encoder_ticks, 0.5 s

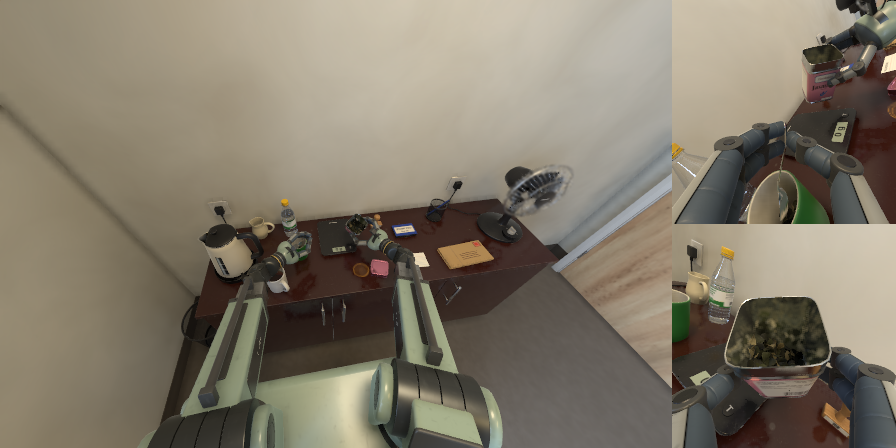R joints 21 63 79 99 -48 -51, 678 -224 138, 87 45 -19, 49 -76 42, 67, tips 0 -45 145, 12 39 147, -12 38 147. L joints 1 63 53 102 -47 -64, 641 5 156, 69 -71 -17, -64 -49 -59, 0, tips 0 9 144, 12 -5 146, -12 -5 146. Torso joints 630. Camera 39 -13 870, 68 -11 -73, -16 -99 0
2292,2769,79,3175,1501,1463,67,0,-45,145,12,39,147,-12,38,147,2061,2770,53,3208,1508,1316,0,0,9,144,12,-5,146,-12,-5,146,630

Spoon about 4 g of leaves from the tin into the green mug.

2304,2801,54,2977,1631,1809,52,0,-16,140,12,15,142,-12,15,142,2097,2820,86,3092,1513,1818,0,0,-12,132,12,15,135,-12,15,135,630
